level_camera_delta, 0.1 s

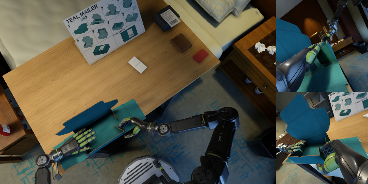R -70 1075 124, -78 44 -44, -48 0 88, 41, tips 15 20 124, 21 77 125, 4 75 125, -12 75 122, -28 77 109. L -268 1123 59, 58 78 24, -62 62 -49, 30, tips 56 -104 74, 27 -143 97, 5 -154 102, -18 -145 98, -40 -122 85. Base. Camera 1125, 0 95 30, 100 -1 0

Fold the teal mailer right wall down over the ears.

R515501510500500500503t500497500i500499501m500501500r500502500l500501500 L500504500499500500501t501501501i500500500m500500500r500500500l499500500 B500500500
